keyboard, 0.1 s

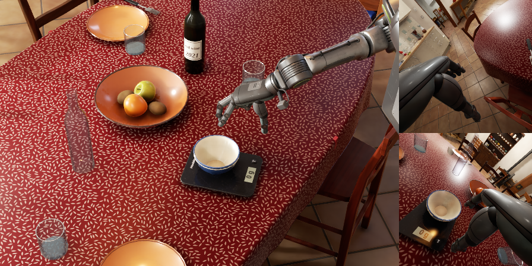R 140 1336 1404, -6 100 2, -97 -7 24, 112, tips 18 -8 148, 28 119 150, 8 123 149, -12 48 78, -25 47 71. L -48 1218 538, 0 100 0, 97 0 24, 114, tips 18 13 147, 25 -124 148, 5 -124 149, -15 -125 145, -33 -123 122. Camera 1482, 1 70 72, 100 -1 0

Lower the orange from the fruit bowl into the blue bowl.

R> a15 r1 w8 e1 x16 index 0 -3 0 middle 0 -3 0
